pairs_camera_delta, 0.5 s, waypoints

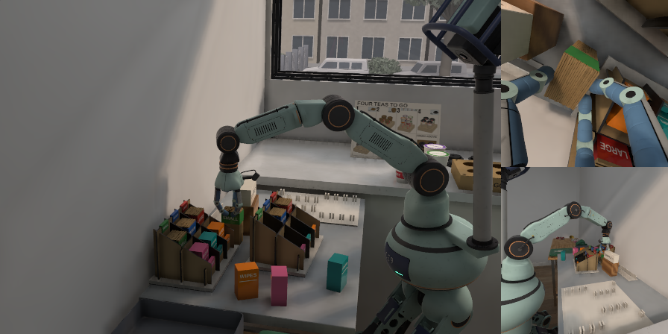R -67 147 1695, 2 93 37, -28 36 -89, 35, tips 0 -49 147, 12 7 147, -11 8 147. Base. Camera 750, 1 -96 -29

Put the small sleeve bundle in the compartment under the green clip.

position x=+1 y=-66 z=-20 rotation rx=-0.4 ry=-10.7 rz=-2.9 grip=-15 thumb thumb_x=+0 thumb_y=+7 thumb_z=-1 index index_x=+0 index_y=-4 index_z=-1 middle middle_x=+1 middle_y=-5 middle_z=-1 | base forward=+0 left=+0 turn_left=+0.0
